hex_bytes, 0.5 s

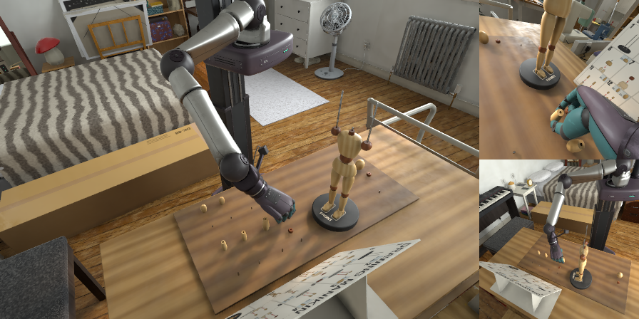R 78 677 538, 14 97 22, 84 0 -54, 7, tips 15 31 124, 15 61 126, 7 44 64, -10 41 57, -21 41 52. Base. Camera 721, -5 64 76, 100 8 0

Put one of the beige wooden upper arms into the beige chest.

A418B230F7CE8108AAFFF80080080080080080080180E7F77FD8117F77FC80C7F5800800800
